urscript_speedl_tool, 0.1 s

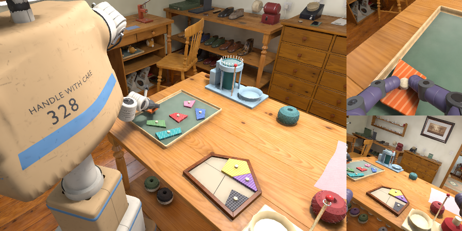R -37 388 145, 42 7 90, 88 -28 -39, 126, tips 0 -74 146, 0 74 147. L -133 666 1009, 15 61 77, 98 0 -19, 9, tips 0 13 146, 0 -13 146. Base. Camera 724, -2 59 81, 100 3 0

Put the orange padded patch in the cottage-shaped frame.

speedl(in_tool([0.000, 0.000, 0.000, 0.00, 0.00, 0.00]), a=5) # right
rq_move(0) # right
set_thumb([0.000, 0.000, 0.000]) # right
set_index([0.000, 0.000, 0.000]) # right
speedl(in_tool([0.066, 0.120, -0.007, -0.57, -0.01, 0.40]), a=5) # left
rq_move(255) # left
set_thumb([0.000, 0.000, 0.000]) # left
set_index([0.000, 0.000, 0.000]) # left
set_base([0.000, 0.000, 0.00])
